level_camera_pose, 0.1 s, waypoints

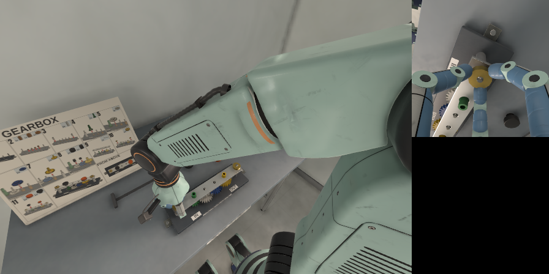R -90 483 204, 2 100 -1, -53 2 85, 23, tips 0 -20 146, 18 10 146, -17 10 146. Base. Camera 569, 0 69 72, 100 0 0
R478621301502600499447502585023t500500500i500500500m500500500 B500500500

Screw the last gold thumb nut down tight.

R477621301502600499515501599009t500513494i486492493m513490493
